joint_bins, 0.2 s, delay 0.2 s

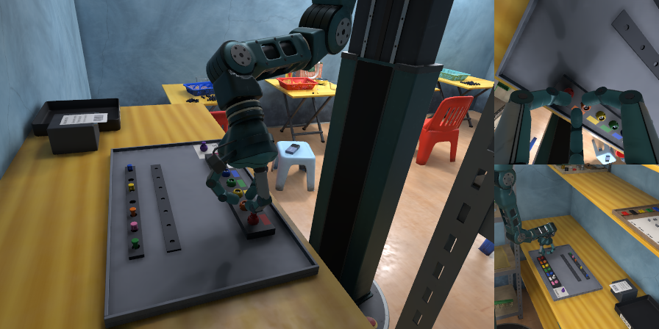R joints -11 5 81 40 -78 98, 401 134 61, 0 0 -100, -5 -100 0, 19, tips 0 -18 137, 15 9 137, -15 9 136. Torso joints 826. Base. Camera 671 536 394, -50 -74 -46, -84 54 5

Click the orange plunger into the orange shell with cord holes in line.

145 147 102 126 148 142 34 128 128 128 128 128 128 128 128 128 128 128 128 128
